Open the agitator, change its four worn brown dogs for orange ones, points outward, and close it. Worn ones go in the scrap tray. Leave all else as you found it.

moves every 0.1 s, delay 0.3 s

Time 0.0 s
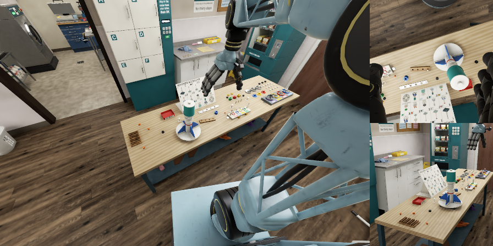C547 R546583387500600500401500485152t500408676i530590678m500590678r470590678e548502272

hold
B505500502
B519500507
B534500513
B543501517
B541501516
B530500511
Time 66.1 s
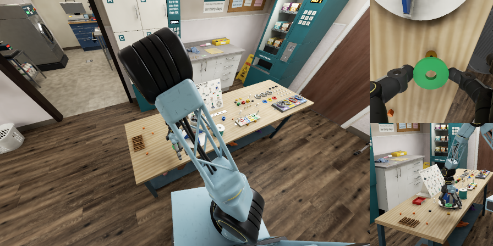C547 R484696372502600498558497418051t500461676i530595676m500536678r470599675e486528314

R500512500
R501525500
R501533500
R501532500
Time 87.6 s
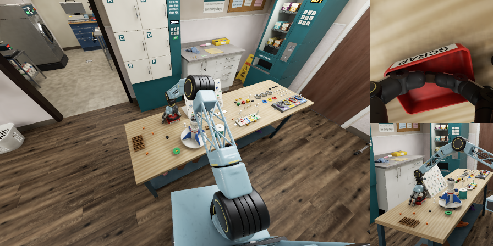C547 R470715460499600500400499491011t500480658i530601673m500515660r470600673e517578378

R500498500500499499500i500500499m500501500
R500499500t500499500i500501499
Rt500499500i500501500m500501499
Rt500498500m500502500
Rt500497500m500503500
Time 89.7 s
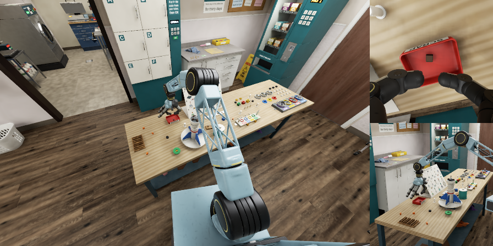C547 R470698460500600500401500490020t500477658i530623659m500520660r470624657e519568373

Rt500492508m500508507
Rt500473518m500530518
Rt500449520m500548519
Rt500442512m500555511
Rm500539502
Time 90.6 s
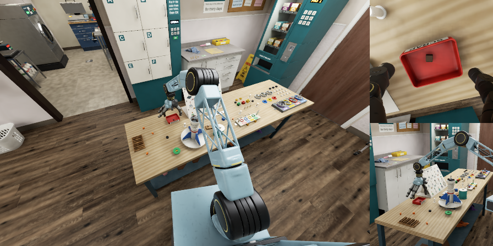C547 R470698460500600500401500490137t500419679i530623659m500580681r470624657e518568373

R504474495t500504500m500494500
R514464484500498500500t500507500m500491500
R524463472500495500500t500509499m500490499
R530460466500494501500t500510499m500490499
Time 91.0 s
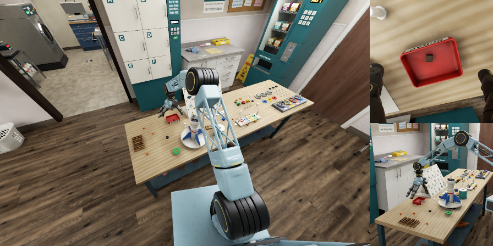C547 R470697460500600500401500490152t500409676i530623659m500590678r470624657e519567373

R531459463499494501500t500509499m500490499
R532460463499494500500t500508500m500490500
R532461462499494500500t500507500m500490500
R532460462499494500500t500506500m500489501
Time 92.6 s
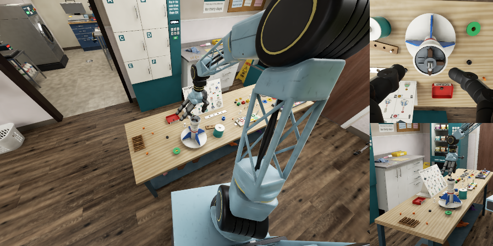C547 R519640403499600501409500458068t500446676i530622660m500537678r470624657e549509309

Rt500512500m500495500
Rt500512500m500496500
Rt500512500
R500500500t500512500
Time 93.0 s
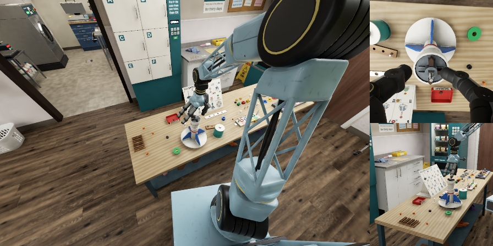C547 R521643401499600500410499457042t500457676i530622660m500523678r470624657e550509309

Rt500501499m500498499
Rt500503499i500500499m500494498r500496503
Rt500502500i500503497m500501500r500501500
Rt500504501m500502501
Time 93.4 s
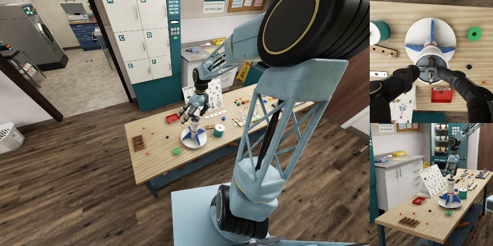C547 R521644401499600500410499457025t500471676i530622660m500520678r470624657e550509309

Rt500504500m500503501
Rt500502500m500501500
Rt500503499i500503497m500495498r500498502
Rt500501500i500504497m500501500r500499500
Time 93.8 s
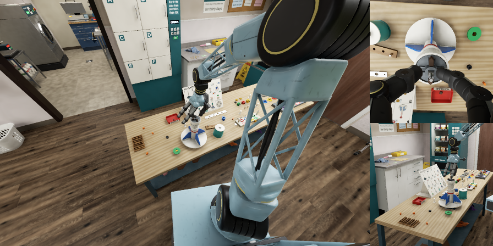C547 R521644401499600500410499457021t500474676i530620661m500519678r470624657e550509309

Rm500499500
R500501500t500504499i500502498m500496499r500497502
R500508500500499500500t500506498i500495504m500490497r500495505
R499515499500498500500t500507498i500493506m500490497r500493505
R499518499t500499501i500502498m500505502r500503498
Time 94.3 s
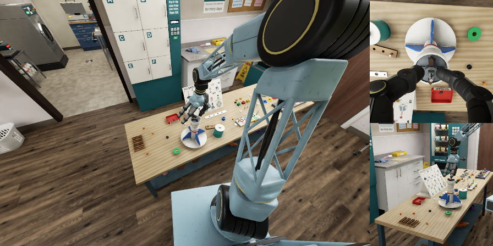C547 R521644401499600500410499457018t500476676i530623659m500518677r470623658e550509309

R500516500500499500500m500509503
R500514500i500506495
R500513500t500500501m500499501
Rt500504500m500495500
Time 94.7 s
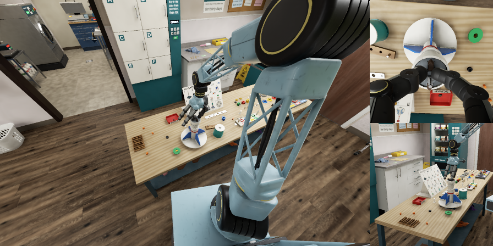C547 R520649401499600499411499455005t500482674i530619662m500510675r470619662e550511312

R500503499
R500503499500500500500t500504500m500495500
R500503499t500504500m500501500
Rt500504501m500501500
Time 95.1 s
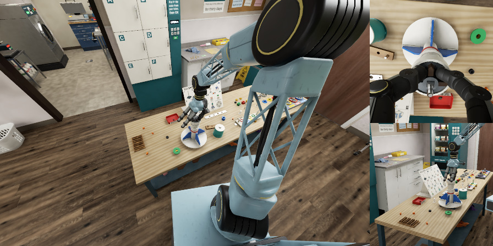C547 R520653401499600500411499455012t500480675i530625657m500516678r470625657e551512316

Rt500501500m500496499
Rt500502499i500498502m500490497r500498502
Ri500495505r500495505
Rt500503499i500493506r500493506
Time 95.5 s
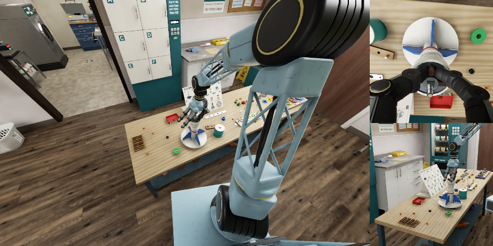C547 R520653401499600500411499455008t500484676i530625657m500515678r470625657e550512315

Ri500494505r500494505
Ri500495504r500495504
Rt500504499i500495504r500496503
R500501500
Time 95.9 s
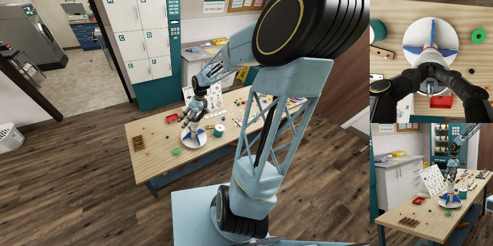C547 R520653401499600500411499455006t500483675i530621661m500513678r470620661e550512315

R500489500i500497502r500497502
R499475501t500504498m500492497r500496503
R492466508t500506498i500497502m500491497r500494504
R484469518i500494504m500490496r500493504
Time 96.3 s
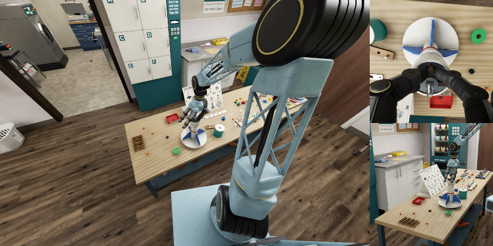C547 R520653401499600500411499455006t500483675i530615665m500513678r470616665e550512315

R473489532t500507498i500493505m500489496r500494504
R465512541i500493504r500493504
R464532543t500507497i500495503r500492504
R466543539500500501500e485530554
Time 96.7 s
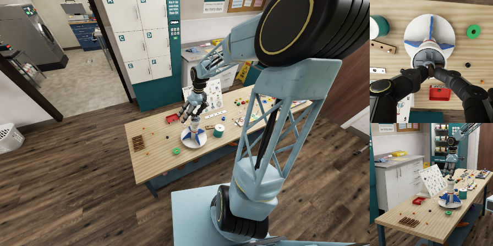C547 R517641405499600500411499455005t500484675i530611668m500512678r470609669e550510312

R467546536i500495502r500494503
R468548536i500496502m500488495r500495502
R468548537501500500500i500496502
R469548536i500495502r500497501
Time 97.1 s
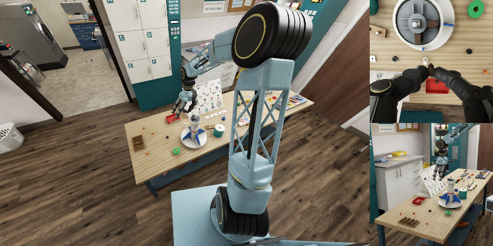C547 R503651421499600499411498455005t500484675i530604672m500512678r470600674e545521333

R469547536
R468547536
R469547535
R471545533
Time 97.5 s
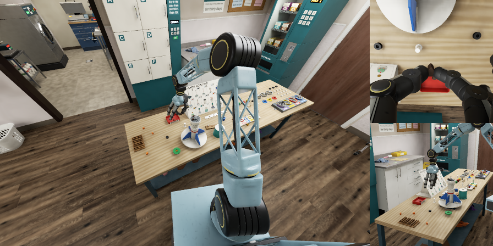C547 R489671436499600498411498455005t500484675i530599675m500512678r470595676e537537354

R478536525
R486525516
R493513508
R497506504
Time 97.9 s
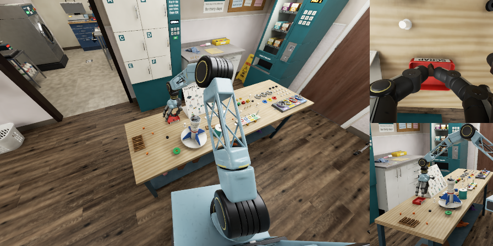C547 R477688449499600498411498455005t500484675i530595676m500512678r470595676e527558369

hold
hold
hold
hold
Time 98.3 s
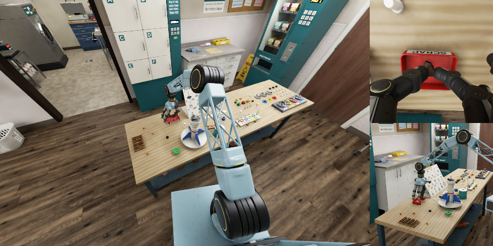C547 R472698455498600499411498455005t500484675i530595676m500512678r470595676e524566373

R500509500
R500519500500500501500
R500525500
R501524500t500505498i500499500m500491497
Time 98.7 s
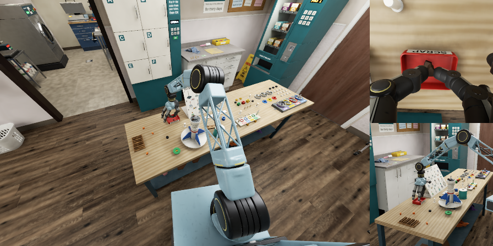C547 R472698456498600499411498455005t500484675i530595676m500512678r470595676e524565373

R500520500500500501500t500502499m500497499
R500517500t500499500i500501500m500501500
R501511500i500501500
Rt500499500m500501500
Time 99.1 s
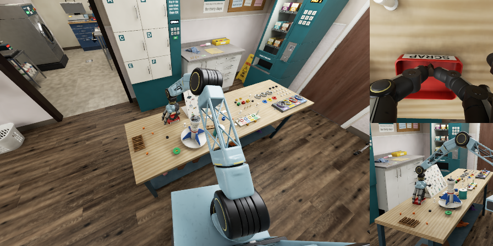C547 R472707456497600499411497455005t500484675i530595676m500512678r470595676e523570376

Rt500499500
Rt500497500m500503500
Rt500496500m500504500
hold
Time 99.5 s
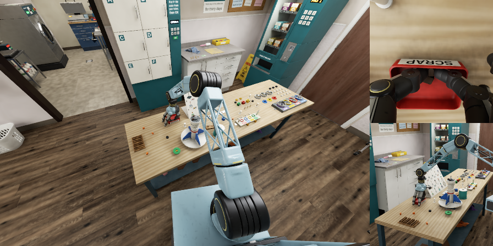C547 R472712456497600499411496455008t500483675i530596676m500514678r470595676e523573377

Ri500511494m500503500r500511495
Ri500518490r500520489
Ri500520488r500520488
R500498500i500517488r500516489
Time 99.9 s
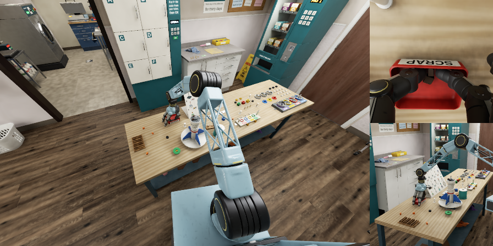C547 R472712456497600499411496455014t500480675i530596676m500517678r470595676e523573377

R500487500i500512491r500512491
R500475499i500508493r500508493
R502464497r500505496
R505460494499503500500i500501499
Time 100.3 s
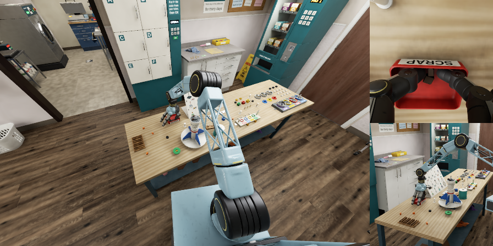C547 R472712456497600499411496455017t500479676i530616664m500519678r470616664e523573377

R512456486499512499500i500505496
R518454477500521499500i500505496
R523453470500526499500
R526454469499527499500
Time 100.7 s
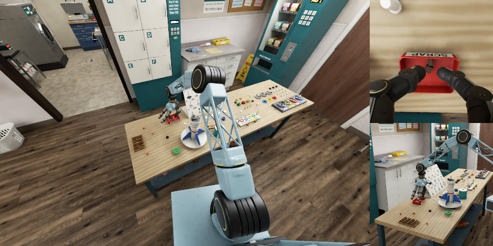C547 R472700455496600499411496455017t500478676i530620661m500519678r470624657e525564373

R526454469499527500500
R525454468499527500500
R526453468499527499500
R525454468499528499500
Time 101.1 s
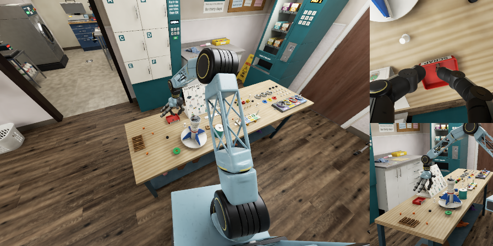C547 R482679443497600500401497489017t500478676i530624658m500519678r470625657e529544359

R525454468499528499500
R526455467498528499500
R528458466498528499500
R530464464498529499500
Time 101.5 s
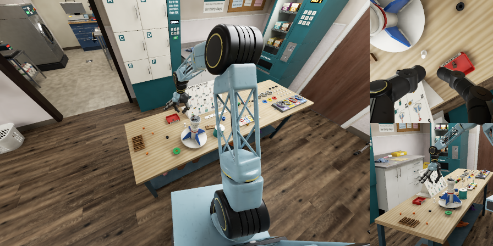C547 R493659430498600502404497529017t500478676i530623658m500519678r470625657e532526340

R531478460499533500500
R531492461499534500500
R523505473499525499500
R512512487499513499500
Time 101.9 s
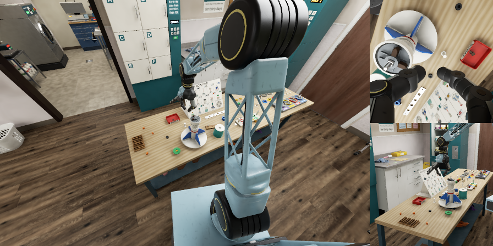C547 R503643417499600502421498562017t500478676i530623658m500519678r470625657e536514319

R503512495
R501506498499501500500
hold
hold
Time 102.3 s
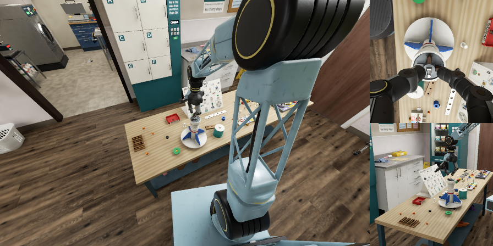C547 R514642404499600502453498588017t500478676i530623658m500519678r470624657e538509308

hold
R499508501
R499515501500499500500
R499519501
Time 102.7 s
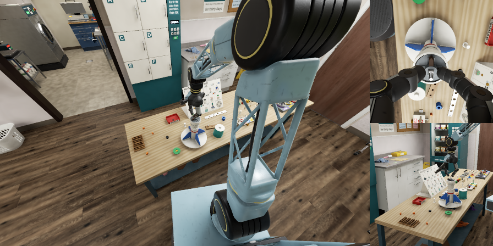C547 R514643403499600501454499589017t500478676i530623658m500519678r470624657e538510309

R499516501500499500500
R500514500
R500513500t500501501m500497500
Rt500504501m500494500
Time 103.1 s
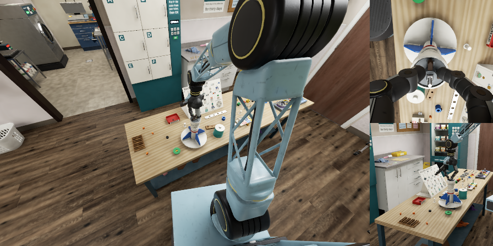C547 R514648403499600501454499589017t500478676i530623658m500519678r470624657e537511312

R500502499t500504500
Rt500505500m500494500
Rt500506500m500494500
Rm500499500
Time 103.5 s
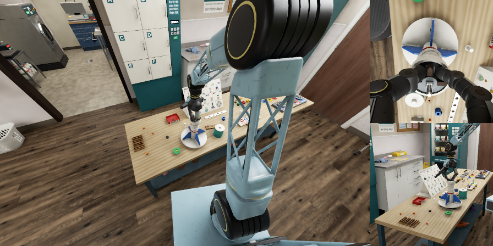C547 R514653404499600501453499588014t500479676i530623658m500517678r470624657e536512315

Rt500501499i500501499m500496498
Rt500503498i500499501m500491496r500498502
Rt500506497i500495504m500486494r500494505
Rt500507497i500491507r500491508
